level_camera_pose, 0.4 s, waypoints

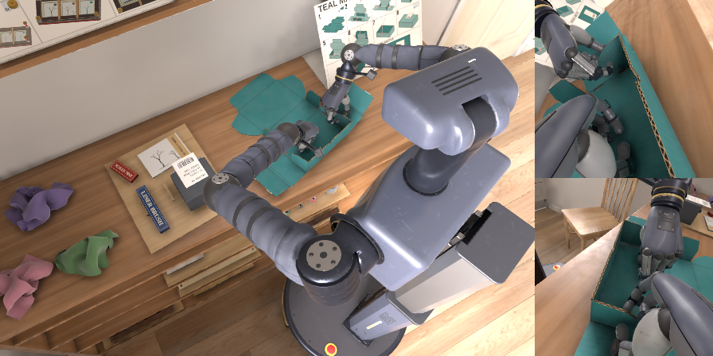R 232 1145 779, 26 92 -29, -79 3 -61, 7, tips 16 30 107, 18 58 107, 7 45 62, -10 42 57, -22 41 51. L 121 1175 700, 1 100 1, -60 2 -80, 4, tips 17 -34 104, 18 -62 105, 7 -43 72, -10 -41 63, -22 -40 57. Base. Camera 1171, -1 90 44, 100 1 0
R558786445526592471421503439007t500500500i500500500m500500500r500500500l500500500 L530794425501600501440502420004t500500500i500500500m500500500r500500500l500500500 B500500500

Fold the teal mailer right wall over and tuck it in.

R558787445526592471421503439013t501497499i499508500m499498513r500498507l500499506 L530796424501600500439500420008t500503502i499498503m500500499r500500499
